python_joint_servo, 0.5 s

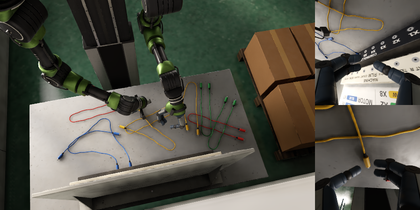R joints -57 -11 94 40 -66 126, 178 85 875, -22 -5 -97, 24 -97 0, 25, tips 0 -22 129, 12 21 130, -12 20 130. L joints 5 -35 137 -8 -52 -126, 371 201 1061, 37 -37 -85, 71 71 0, 24, tips 0 21 129, 12 -20 131, -12 -20 131. Torso joints 807. Base. Camera 694 88 2153, -37 8 -93, 19 98 0
right.servo_j([-0.990, -0.198, 1.640, 0.699, -1.155, 2.204])
right.gripper.move(0.025)
right.move_thumb(0.000, -0.022, 0.129)
right.move_index(0.012, 0.021, 0.130)
right.move_middle(-0.012, 0.020, 0.130)
left.servo_j([0.081, -0.617, 2.384, -0.136, -0.910, -2.200])
left.gripper.move(0.024)
left.move_thumb(0.000, 0.021, 0.129)
left.move_index(0.012, -0.020, 0.131)
left.move_middle(-0.012, -0.020, 0.131)
torso.move(0.807)
base.move(0.000, 0.000, 0.000)

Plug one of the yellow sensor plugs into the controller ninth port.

right.servo_j([-0.991, -0.209, 1.712, 0.683, -1.204, 2.246])
right.gripper.move(0.026)
